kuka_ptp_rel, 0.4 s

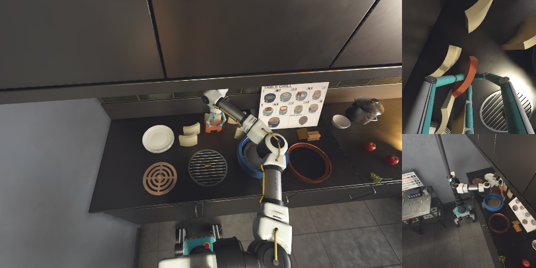R joints 94 24 -83 69 88 -98 -139, 723 -161 989, 0 0 -100, -100 -5 0, 21, tips 0 -16 200, 15 9 200, -15 9 199. Torso joints 337. Base. Head -6 56. Camera 90 -13 1850, 55 -5 -83, -10 -100 0

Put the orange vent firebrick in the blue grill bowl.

PTP_REL {A1 0.01, A2 0.02, A3 0.00, A4 0.06, A5 0.00, A6 -0.01, A7 0.04}
GRIP(0.0)
SET_thumb({thumb_x 0.0, thumb_y 16.6, thumb_z -7.5})
SET_index({index_x -19.4, index_y -11.4, index_z -9.5})
SET_middle({middle_x 19.3, middle_y -11.1, middle_z -9.3})
